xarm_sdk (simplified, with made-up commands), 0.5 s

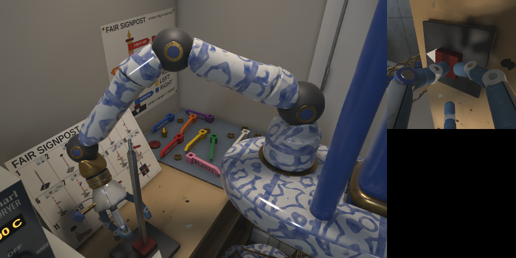R 357 353 82, -50 6 -86, 72 -53 -45, 47, tips 0 -12 146, 9 6 146, -64 33 148. Base. Camera -40 668 715, 44 -71 -54, -85 -53 1
arm.set_servo_cartesian([357.5, 352.9, 81.9, -152.5, 13.0, 60.4])
arm.set_gripper_position(282)
arm.move_thumb(0.0, -11.9, 146.4)
arm.move_index(9.2, 6.5, 146.4)
arm.move_middle(-63.6, 32.9, 147.6)
base.move(0.0, 0.0, 0.0)

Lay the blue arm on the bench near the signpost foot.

arm.set_servo_cartesian([367.2, 343.5, 96.3, -152.8, 13.1, 60.6])
arm.set_gripper_position(305)
arm.move_thumb(0.0, -17.7, 147.2)
arm.move_index(14.1, 8.4, 144.7)
arm.move_middle(-61.9, 35.4, 146.6)
base.move(0.0, 0.1, 0.0)
